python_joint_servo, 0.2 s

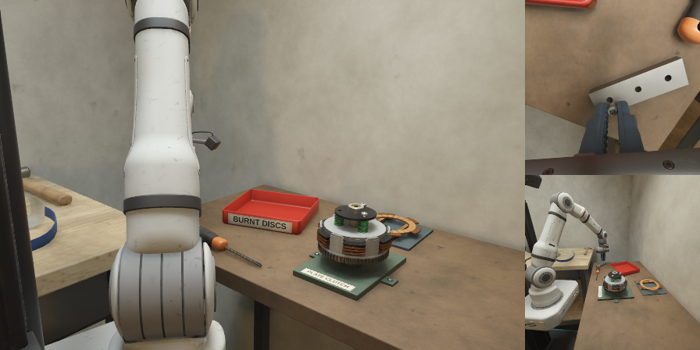R joints -59 22 105 0 53 109, 317 435 51, 0 0 -100, -77 -64 0, 10. Torso joints 392. Camera -158 -445 384, 61 75 -26, 78 -63 2
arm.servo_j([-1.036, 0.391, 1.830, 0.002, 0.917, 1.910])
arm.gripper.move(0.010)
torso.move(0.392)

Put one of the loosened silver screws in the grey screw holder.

arm.servo_j([-1.032, 0.408, 1.834, 0.002, 0.896, 1.906])
arm.gripper.move(0.000)
